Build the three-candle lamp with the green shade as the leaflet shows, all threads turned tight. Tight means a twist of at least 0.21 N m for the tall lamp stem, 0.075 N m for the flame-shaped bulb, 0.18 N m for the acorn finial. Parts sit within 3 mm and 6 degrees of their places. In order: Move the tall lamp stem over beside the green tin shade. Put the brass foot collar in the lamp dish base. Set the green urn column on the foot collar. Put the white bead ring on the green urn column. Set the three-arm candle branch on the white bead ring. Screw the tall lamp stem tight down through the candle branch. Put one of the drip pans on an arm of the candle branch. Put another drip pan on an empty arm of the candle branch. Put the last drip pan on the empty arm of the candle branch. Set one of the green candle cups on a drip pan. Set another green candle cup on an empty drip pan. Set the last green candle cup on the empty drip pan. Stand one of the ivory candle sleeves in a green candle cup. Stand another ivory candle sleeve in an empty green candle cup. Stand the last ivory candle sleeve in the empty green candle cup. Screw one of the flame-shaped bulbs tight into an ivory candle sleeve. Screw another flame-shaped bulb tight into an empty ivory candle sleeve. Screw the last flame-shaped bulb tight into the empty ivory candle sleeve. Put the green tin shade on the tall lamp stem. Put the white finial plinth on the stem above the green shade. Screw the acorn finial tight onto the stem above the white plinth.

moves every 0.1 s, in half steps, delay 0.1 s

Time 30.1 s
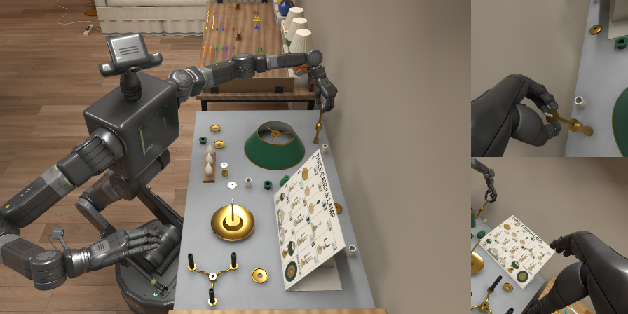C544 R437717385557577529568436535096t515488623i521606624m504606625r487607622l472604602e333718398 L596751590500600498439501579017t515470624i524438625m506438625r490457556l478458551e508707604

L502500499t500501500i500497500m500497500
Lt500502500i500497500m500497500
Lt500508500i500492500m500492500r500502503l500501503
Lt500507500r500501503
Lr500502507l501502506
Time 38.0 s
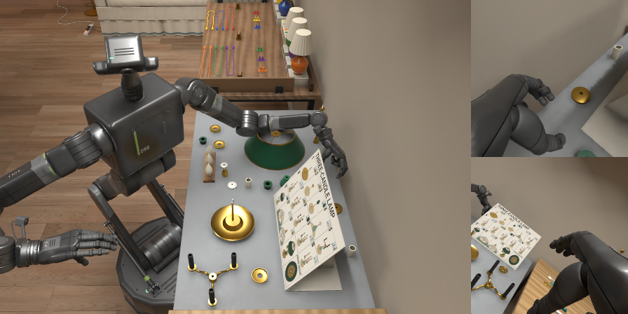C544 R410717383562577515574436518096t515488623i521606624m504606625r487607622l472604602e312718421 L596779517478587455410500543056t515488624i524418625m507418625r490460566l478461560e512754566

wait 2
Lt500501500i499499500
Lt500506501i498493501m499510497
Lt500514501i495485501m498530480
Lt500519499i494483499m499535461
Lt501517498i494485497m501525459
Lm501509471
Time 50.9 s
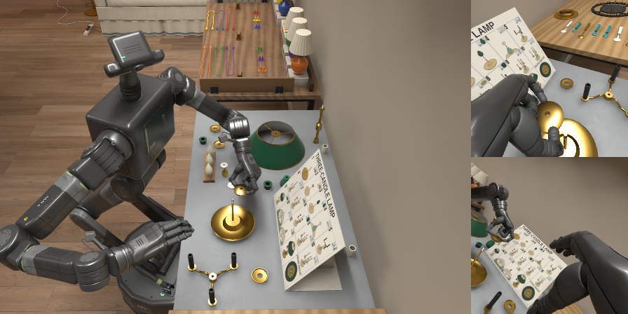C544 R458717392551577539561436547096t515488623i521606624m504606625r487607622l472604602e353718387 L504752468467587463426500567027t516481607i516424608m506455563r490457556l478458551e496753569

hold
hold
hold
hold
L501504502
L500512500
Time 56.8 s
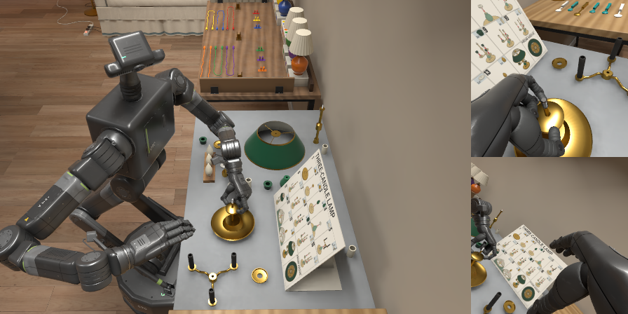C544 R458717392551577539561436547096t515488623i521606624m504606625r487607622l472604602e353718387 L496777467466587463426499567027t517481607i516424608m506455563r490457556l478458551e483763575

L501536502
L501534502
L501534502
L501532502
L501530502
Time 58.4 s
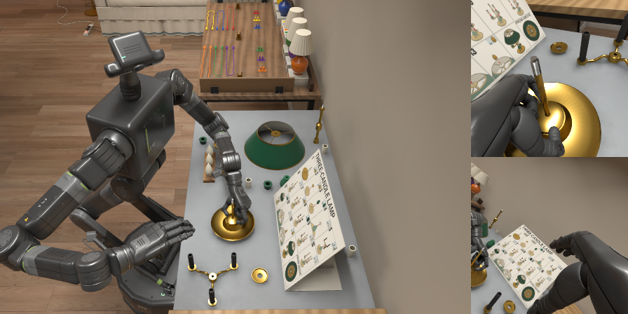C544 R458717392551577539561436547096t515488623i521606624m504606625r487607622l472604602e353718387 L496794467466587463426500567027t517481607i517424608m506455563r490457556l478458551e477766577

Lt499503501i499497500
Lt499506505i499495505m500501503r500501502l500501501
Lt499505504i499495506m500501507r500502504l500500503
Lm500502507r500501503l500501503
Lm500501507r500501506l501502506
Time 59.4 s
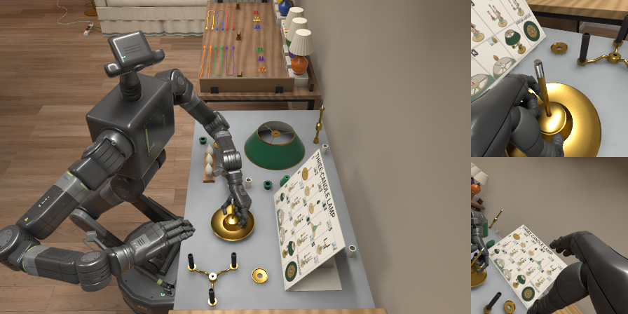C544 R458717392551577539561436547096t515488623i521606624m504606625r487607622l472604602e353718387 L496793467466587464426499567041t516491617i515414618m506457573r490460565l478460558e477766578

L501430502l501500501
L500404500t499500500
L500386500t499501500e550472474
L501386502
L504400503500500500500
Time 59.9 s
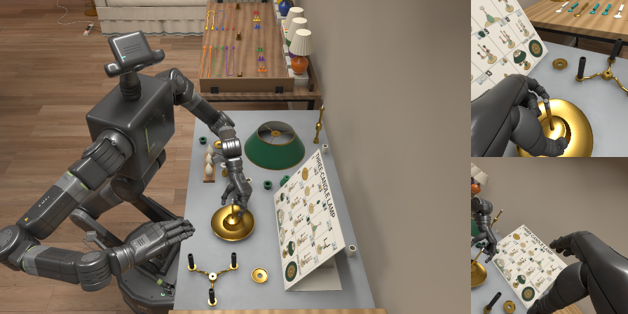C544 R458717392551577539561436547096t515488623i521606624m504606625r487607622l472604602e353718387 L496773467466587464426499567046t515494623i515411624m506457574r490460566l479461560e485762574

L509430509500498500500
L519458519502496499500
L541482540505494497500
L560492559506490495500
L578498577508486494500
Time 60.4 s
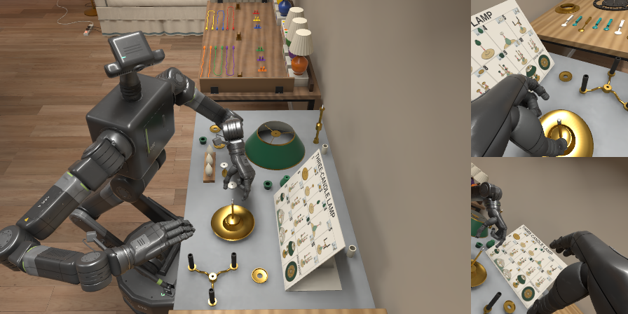C544 R458717391551577539561436547096t515488623i521606624m504606625r487607622l472604602e353718387 L500757471468588464424499565046t515495623i515411624m506457574r490460566l479461560e493756573

L586498584508484494500
L590498587510484493500
L591500588510484493500
L591500588510482493500
L591500588512482492500
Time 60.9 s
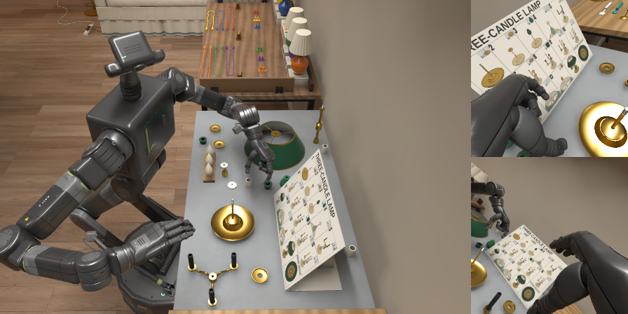C544 R458717392551577539561436547096t515488623i521606624m504606625r487607622l472604602e353718387 L522756493479592468416499554046t515495623i515411624m506457574r490460566l479461560e493748590

L589498585510484493500
L586500584511484495500
L573508572509486495500
L560518559507488496500
L540546538505492497500
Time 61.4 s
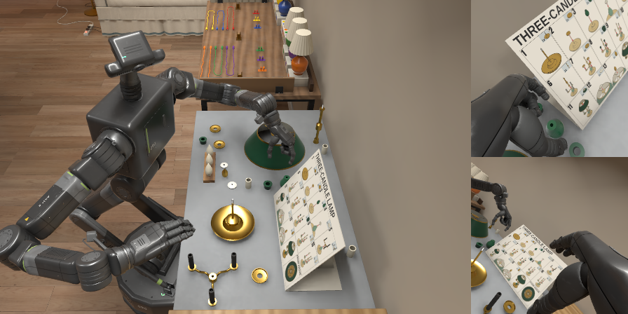C544 R458717392551577539561436547096t515488623i521606624m504606625r487607622l472604602e353718387 L543757513487596473409500542046t515495623i515411624m506457574r490460566l479461560e491740601

L521570519
L505584506
L501578502
L500556500
L500530500
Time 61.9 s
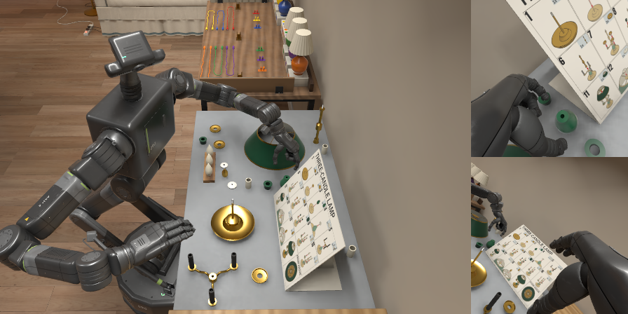C544 R458717392551577539561436547096t515488623i521606624m504606625r487607622l472604602e353718387 L550774520490596476407500538046t515495623i515411624m506457574r490460566l479461560e486744603

hold
hold
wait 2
L503500501i500499500
Lt501502500i501497501m500500504
Lt501507501i503492502m499498521
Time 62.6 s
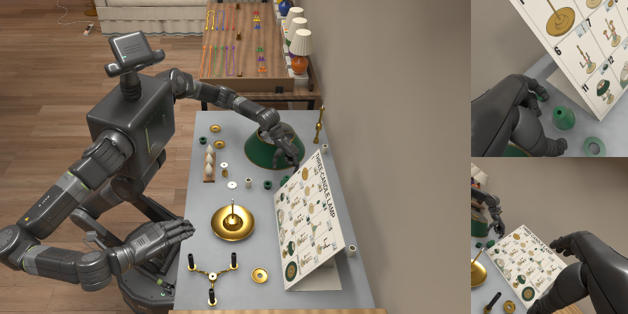C544 R458717392551577539561436547096t515488623i521606624m504606625r487607622l472604602e353718387 L550778520490596476407500538046t515495623i515411624m506457574r490460566l479461560e485746603

Lt500512501i506487501m499478542
Lt500514500i506488500m500445545
Li506494500m501447528
Li503497500m501460508
Lm501482499
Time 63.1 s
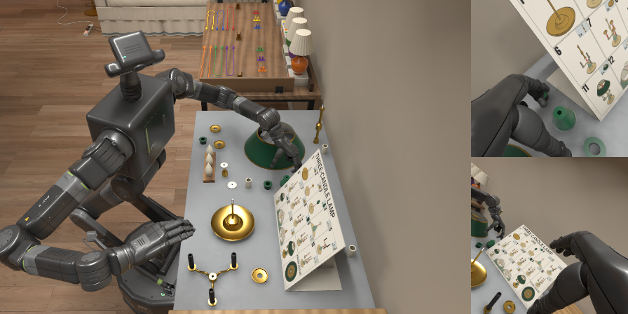C544 R458717392551577539561436547096t515488623i521606624m504606625r487607622l472604602e353718387 L550778520490596476407500538092t515511624i522395625m506411626r490460566l479461560e485746603

hold
Lt500501500
Lm500499500
hold
Lt500496501i500504500m500505500
L503500496t500491501i500510500m500511500
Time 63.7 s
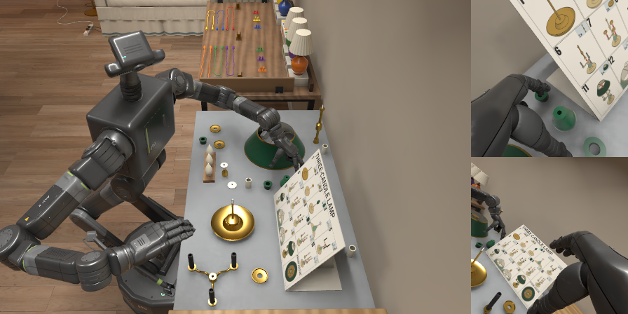C544 R458717392551577539561436547096t515488623i521606624m504606625r487607622l472604602e353718387 L550778520490596476407500538096t515512623i523396625m506394625r490460566l479461560e485746603

L507500492t500486501i500511500m500513500
L511504486502500499500t500487501i501508499m500513500
L512512485i501508499m500512500
L510526488i500505500m500505500
L506538495t500498498i500505500m500505500
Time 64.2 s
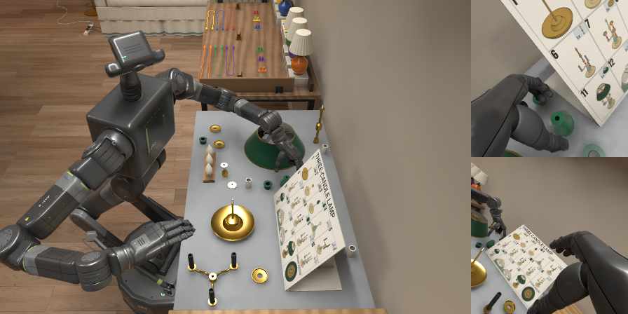C544 R458717392551577539561436547096t515488623i521606624m504606625r487607622l472604602e353718387 L552780517491597476407500538068t515495626i524412625m506413625r490460566l479461560e486747600

L502548499t500497499i500501500m500501500e492510497
L500550500t500493500i500506500m500506500r500500499l500500499
L501544502t500499500i500503500m500502500r500501500l500501500
L501534502t500496500m500502500r500501500
L501520502t500499500m500499500
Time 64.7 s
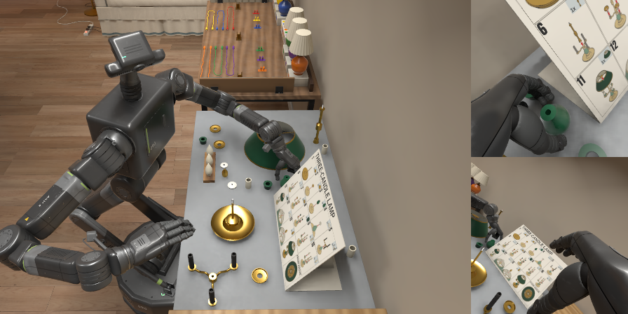C544 R458717392551577539561436547096t515488623i521606624m504606625r487607622l472604602e353718387 L553792517490597476407500538059t515491625i524417625m506418625r490460566l479461559e485750598

L501510502
Lr500499500l500499500
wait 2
Lt500496500i500504500m500504500
Lt500495500i500505500m500505500
Li500505500m500505500
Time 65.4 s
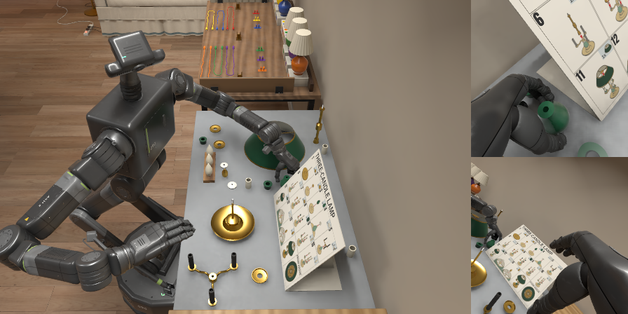C544 R458717392551577539561436547096t515488623i521606624m504606625r487607622l472604602e353718387 L553794517491597476407500538058t515490625i524417625m506417625r490460566l478461560e484751598

L500500500500498500500t499496500i500505500m500505500
Lt499496500i500505500m500505500
Lt500496500i500501500m500505500
L501500502500502500500i500501500m500501500
Lt501487498i499505499m500504498r500500497l501500498
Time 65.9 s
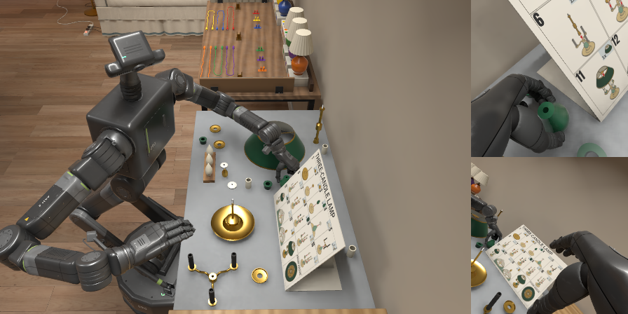C544 R458717392551577539561436547096t515488623i521606624m504606625r487607622l472604602e353718387 L553794517491597476407500537046t515485625i524424625m506424625r490460566l478461560e484751598

Lt501480496i499509498m500508497
Lt501480496r500500497l501500497
Lt501479496i499511499m499511498r500500497
L501496502r500500497l501500498
L501490502r500500497l500500498
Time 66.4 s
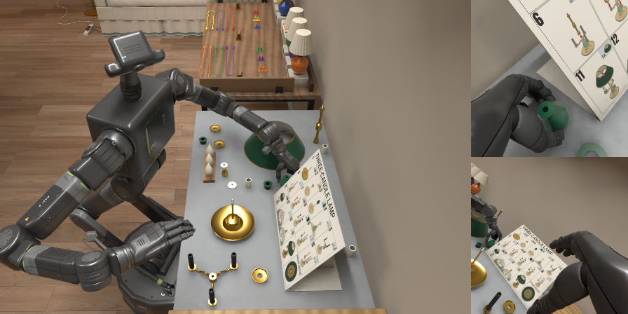C544 R458717392551577539561436547096t515488623i521606624m504606625r487607622l472604602e353718387 L553794517491597477407500538043t515483624i524424625m506424625r490460562l479461556e484751598

L501470502i499511498r500500497l500500498
L503440501
L502408499r500499497l500499498
L499386498
L490378489498502501500
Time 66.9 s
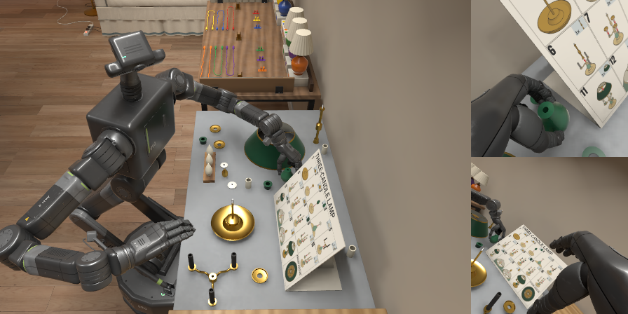C544 R458717392551577539561436547096t515488623i521606624m504606625r487607622l472604602e353718387 L553782517491597476407500538043t515483624i523425626m506425625r490460559l479460554e486748599

L475378477498506501500t502479496m500510497r499499498l500499498
L455394456501510502500
L434422433501514502500
L421450417500518500500r500498499
L415476413500518500500
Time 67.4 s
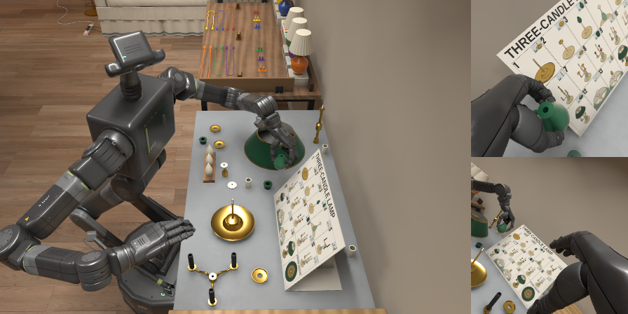C544 R458717392551577539561436547096t515488623i521606624m504606625r487607622l472604602e353718387 L541753505489597477411500545043t515483625i523425626m506425625r490458556l478459551e496741594

L411490411500518500500
L411496411498518501500
L414496412498520501500
L412498413499520503500e514510418
L420498420500518500500
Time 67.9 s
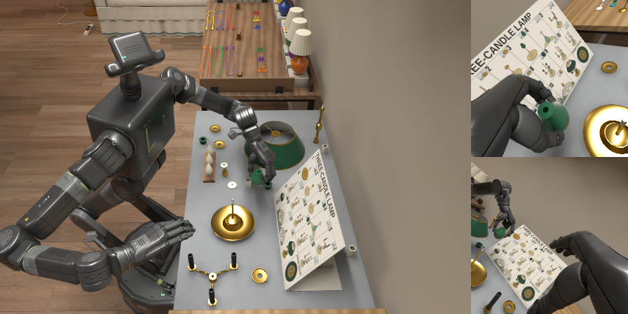C544 R458717391551577539561436547096t515488623i521606624m504606625r487607622l472604602e353718387 L518751481485597479420501559043t515483625i523425626m506425625r490457555l478459551e501746576

L430498430500516500500
L450498451500510500500
L473496473498506501500
L488498490
L497498499
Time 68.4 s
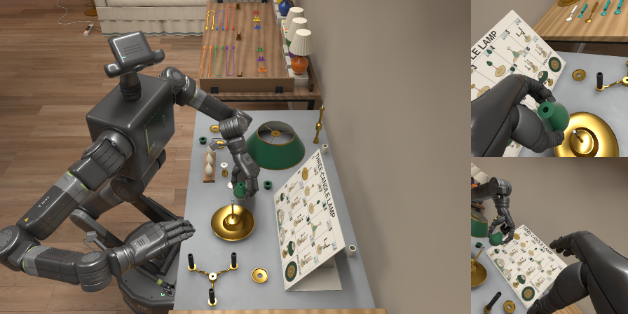C544 R458717391551577539561436547096t515488623i521606624m504606625r487607622l472604602e353718387 L504751467483597481426500567043t515483625i523425626m506425625r490457555l478459551e502747560

hold
hold
hold
L498498501
L495498503
L490500503
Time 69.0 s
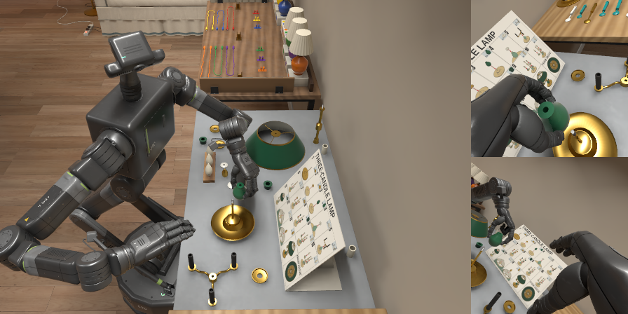C544 R458717392551577539561436547096t515488623i521606624m504606625r487607622l472604602e353718387 L504751467483597481426500567043t515483625i523425626m506425625r490457555l478459551e502748560

L488500504
L490500503
L490500503
L490502503
L490502503
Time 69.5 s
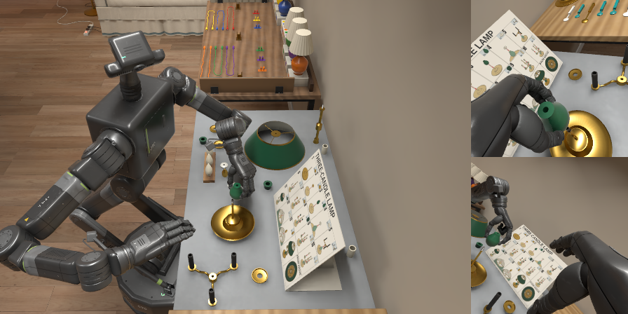C544 R458717392551577539561436547096t515488623i521606624m504606625r487607622l472604602e353718387 L501752467483597481426500567043t515483625i523425626m506425625r490457555l478459551e501748560

L492502502501500502500
L492502502
L492504502
L493504504
L493502504
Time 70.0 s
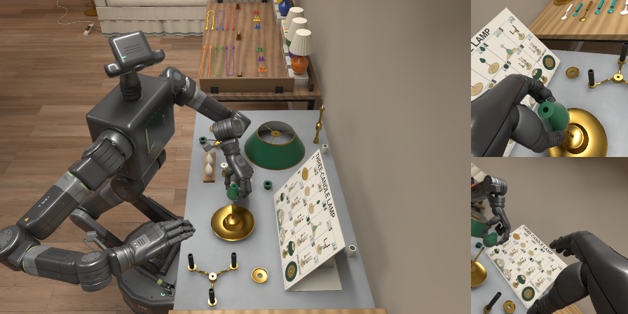C544 R458717392551577539561436547096t515488623i521606624m504606625r487607622l472604602e353718387 L498753467482597481426500567043t515483625i523425626m506425625r490457555l478459551e500749559

L495502503
L496504502
L498504501
L501504502
L501502502
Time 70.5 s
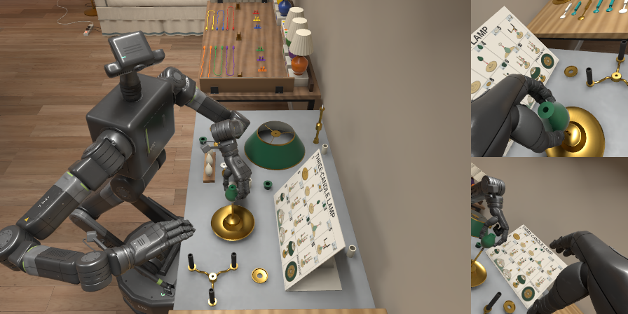C544 R458717392551577539561436547096t515488623i521606624m504606625r487607622l472604602e353718387 L497755468482597481426500567043t515483625i523425626m506425625r490457555l478459551e500751560

L501502502
L501502502
hold
L501502502
hold
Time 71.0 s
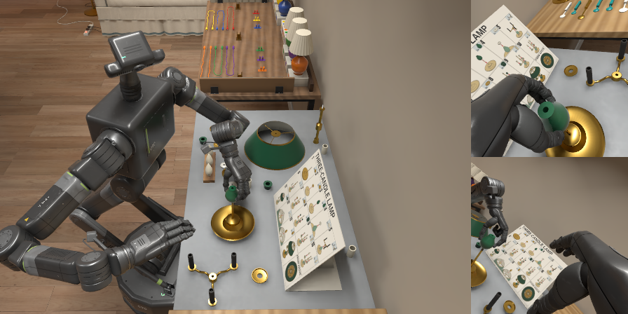C544 R458717392551577539561436547096t515488623i521606624m504606625r487607622l472604602e353718387 L497756468482597481426500567043t515483625i523425626m506425625r490457555l478459551e499751560

L501502502
L501502502
L501504502
L501504502
L501504502
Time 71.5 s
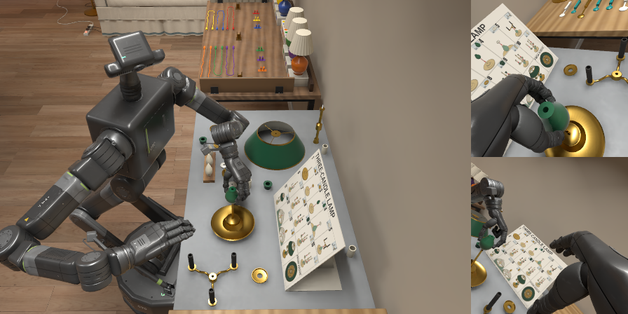C544 R458717392551577539561436547096t515488623i521606624m504606625r487607622l472604602e353718387 L497757468482597481426500567043t515483625i523425626m506425625r490457555l478459551e499752561

L501502502
hold
hold
L501500502
L501502502
L501508502
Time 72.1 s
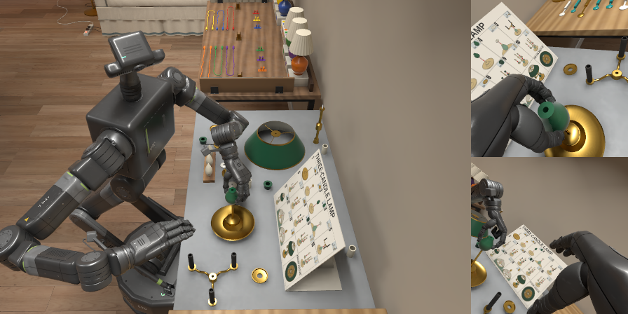C544 R458717392551577539561436547096t515488623i521606624m504606625r487607622l472604602e353718387 L497758468482597481426500567043t515483625i523425626m506425625r490457555l478459551e498752561

L502516504
L502526504
L501534502
L501536502
L501536502
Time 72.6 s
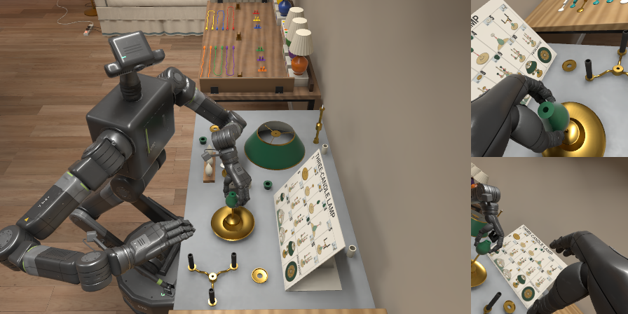C544 R458717392551577539561436547096t515488623i521606624m504606625r487607622l472604602e353718387 L497764468482597481426500567043t515483625i523425626m506425625r490457555l478459551e496754564

L501536502
L501534502
L501532502
L501532502
L501530502
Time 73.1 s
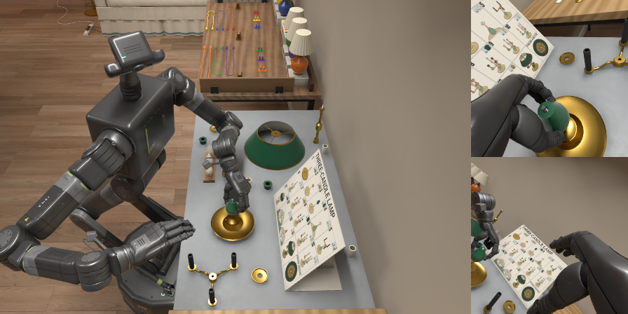C544 R458717392551577539561436547096t515488623i521606624m504606625r487607622l472604602e353718387 L497774468482597481426500567043t515483625i523425626m506425625r490457555l478459551e492758567

L501528502e494504510
L501524502
L501522502
L501518502
L501512502
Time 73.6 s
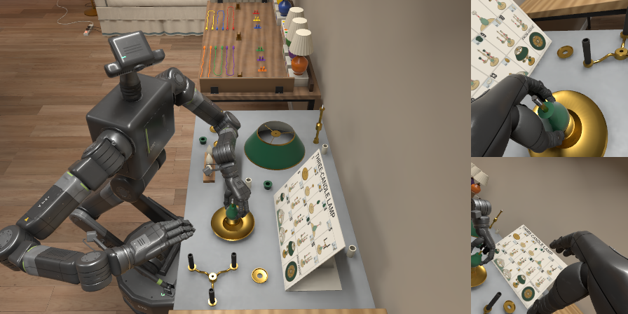C544 R458717392551577539561436547096t515488623i521606624m504606625r487607622l472604602e353718387 L497782468482597481426500567043t515483625i523425626m506425625r490457555l478459551e490759569

L501506502
hold
hold
L503500501t501489499i500505499m500505499
L503500501500502500500t500501500i500501500m500501500
L501500502500500500500i500499500m500499500
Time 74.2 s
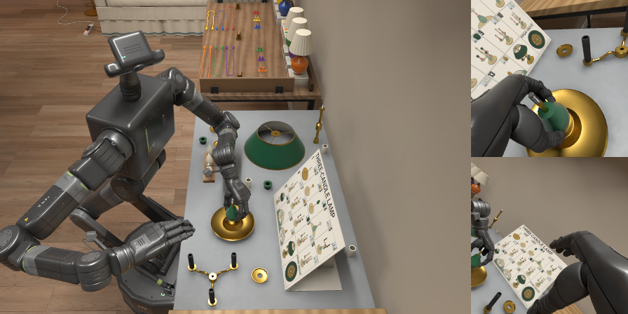C544 R458717392551577539561436547096t515488623i521606624m504606625r487607622l472604602e353718387 L497783468482597481426500568044t515484625i524425625m506425625r490457555l478459551e489760570

Lt500501500i500498500m500498500
Lt500501500i500497500m500497500
Lt500502500i500497500m500497500
Lt500503500i500496500m500496500
Lr500502502l500501501
Lt500501500m500499500r500501504l500501503
Re503510501 Lt500499500r500502507l501503504
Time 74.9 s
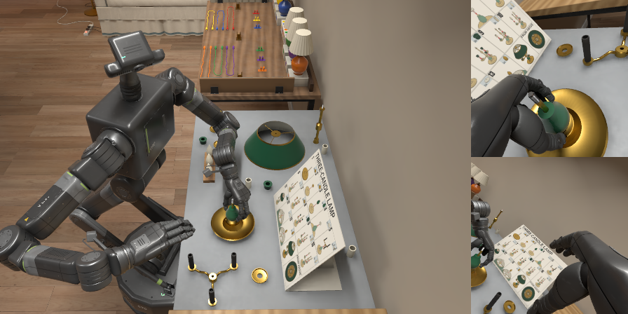C544 R458717392551577539561436547096t515488623i521606624m504606625r487607622l472604602e353718387 L497783468482597481426500567054t515488625i524419626m506419625r490457556l478459551e489760570

Re510526502 Ll501501505
Re517540502 Lr500501503
Re520546503 Lr500500502l500500502
Re524548503 Lr500500502l500500502
Re527548504 Lr500500502
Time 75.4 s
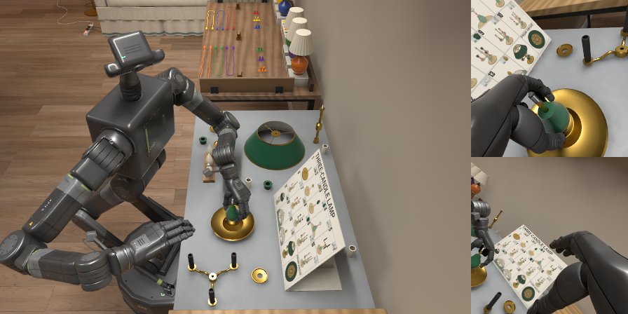C544 R458717392551577539561436547096t515488623i521606624m504606625r487607622l472604602e356725387 L497783468482597481426500567053t515487625i524419626m506419625r490459563l479461557e489760570

Re530550507 Lr500500502l501500502
Re535548507
Re538548508
Re542548508
Re547548507
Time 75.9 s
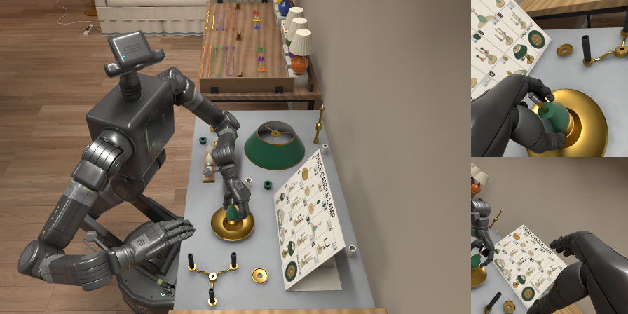C544 R458717392551577539561436547096t515488623i521606624m504606625r487607622l472604602e365738389 L497783468482597481426500567053t515487625i524419626m506419625r490459566l479461559e489760570

Re552548509
Re555546510
Re555540510
hold
hold
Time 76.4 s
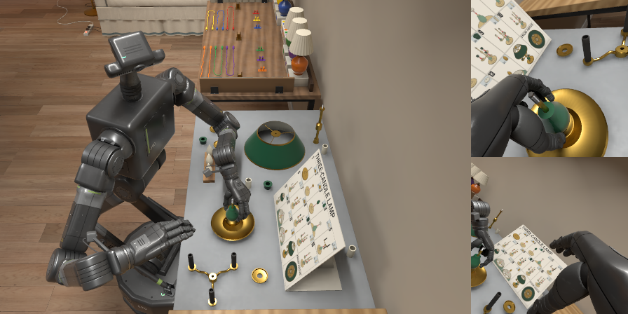C544 R458717392551577539561436547096t515488623i521606624m504606625r487607622l472604602e378750391 L497783468482597481426500567053t515487625i524419626m506419625r490459566l479461559e489760570

Re505502502
hold
L501500502
hold
L501498502t500505500i500496500m500495500
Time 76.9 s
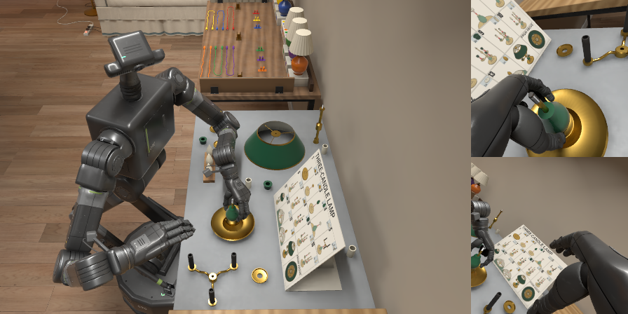C544 R458717392551577539561436547096t515488623i521606624m504606625r487607622l472604602e380751392 L497783468482597481426500567053t515487625i524419626m506419625r490459566l479461559e489760570

L501494502
R503498505 L501482502
R505502509 L501466502
R513510525499496503500 L501448502i500499500
R527520547497494508500 L501426502
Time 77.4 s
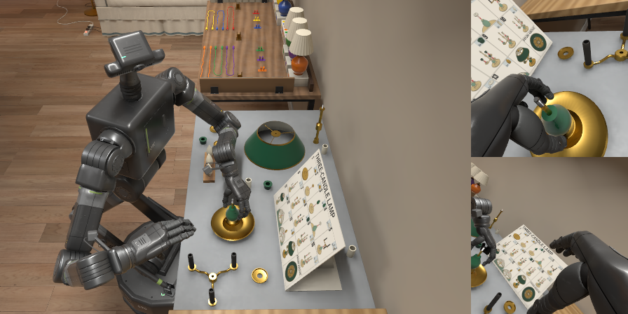C544 R459717393551577539561436547096t515488623i521606624m504606625r487607622l472604602e380751392 L497779468482597481426500567062t515492625i524415626m506414625r490459566l479461559e490759569

R540532574497492511500 L502410499
R551542595496488513500 L503402501
R555548607496486513500 L503400505e544458464
R556550613495486516500 L506398508
R554552614495488516500 L515398520498504496500
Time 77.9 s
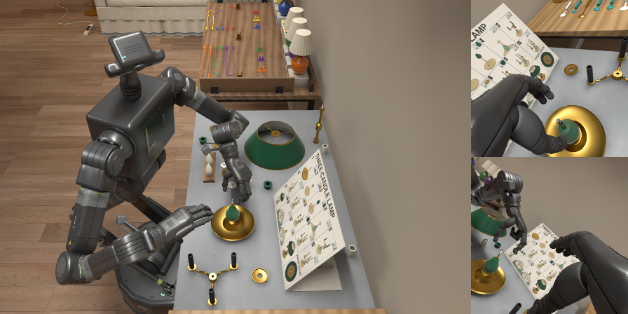C544 R470728415537583541562445555096t515488623i521606624m504606625r487607622l472604602e382752392 L498755468483597481426500567063t515492625i524415626m506414625r490459566l479461559e499752561

R552552615494488514500 L525398535496506493500
R550552618494486514500 L536398553495508489500
R546550620494486514500 L547400570493510486500
R543550618494486514500e584526520 L555408580492512484500
R538552618493486513500e591536536 L555420584491514482500
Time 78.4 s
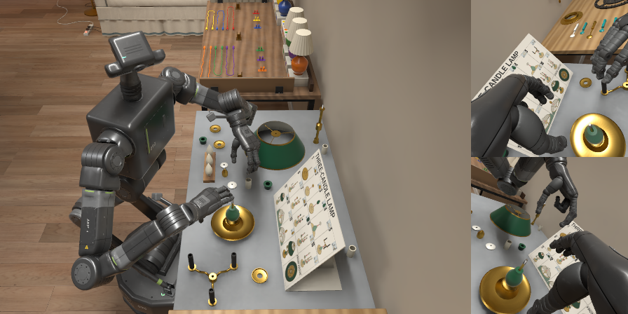C544 R482743445519590539562458566096t515488623i521606624m504606625r487607622l472604602e396752390 L507728480490597477431510572063t515492625i524415626m506414625r490459566l479461559e508738564

R533552620493486513500 L552438588489514483500
R528552620494488514500 L547462591489514483500
R524550620491488514500 L540480592489514483500
R520552622491486514500 L534492593489514483500
R514552623491486514500e573528580 L528498594488514486500
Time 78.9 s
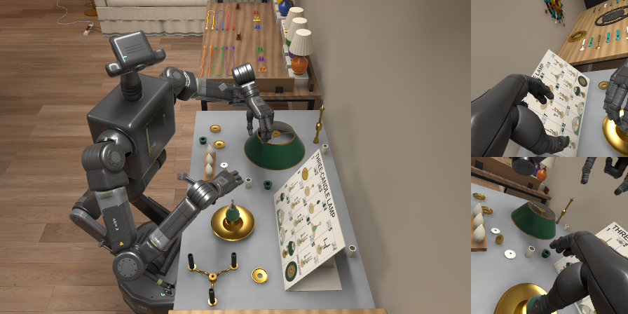C544 R488756473504594535558469575096t515488623i521606624m504606625r487607622l472604602e419760402 L519717501501595470442525578063t515492625i524415626m506414625r490459566l479461559e503734589

R510554623491486514500e565526586 L522500595488514486500e421522588
R504552622490486512500e560520586 L515500596487512484500e418526572
R501552621490488512500e561506574 L508500595487512484500e417532556
R498552623490488512500e562494567 L503498597486514485500e421538539
R496552623491486514500e556494577 L498498600486514487500e428546517
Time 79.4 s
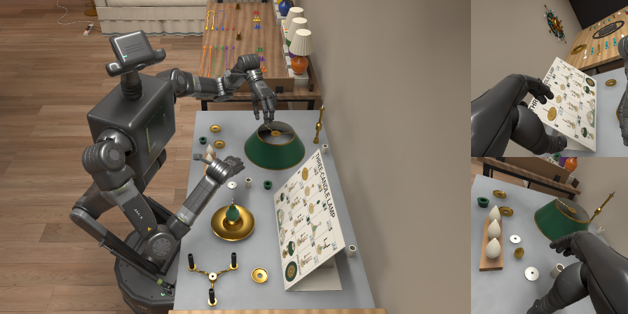C544 R490772508487596525550485585096t515488623i521606624m504606625r487607622l472604602e437765423 L524717529510590457458543580063t515492625i524415626m506414625r490459566l479461559e483740610

R493552621493486513500 L492502598486514487500
R492552624492486511500e547488591 L487502601486514487500
R492546610491488509500e556470570 L483502599487514489500
R493538591493490508500e557460554 L483500594486514489500
R495528564496494506500e543464536 L483502581488512490500
